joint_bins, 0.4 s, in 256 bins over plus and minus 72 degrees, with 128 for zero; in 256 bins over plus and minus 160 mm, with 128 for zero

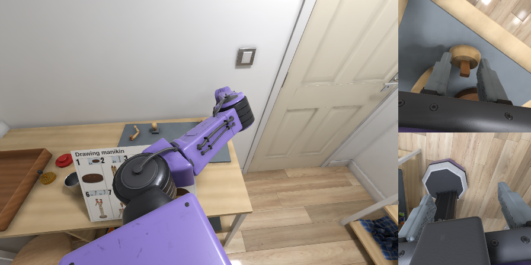R joints 170 -18 -20 112 45 -78 -5, 435 -300 371, 0 0 -100, 0 -100 0, 94. L joints 93 15 -54 56 85 -73 135, 501 602 61, 0 0 -100, -2 -100 0, 39. Torso joints 825. Base. Head 62 47. Camera 88 71 722, 32 61 -73, 88 -47 0

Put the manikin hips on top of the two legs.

128 128 128 128 128 128 128 255 128 129 129 128 128 128 127 1 128 128 128 128 128 128
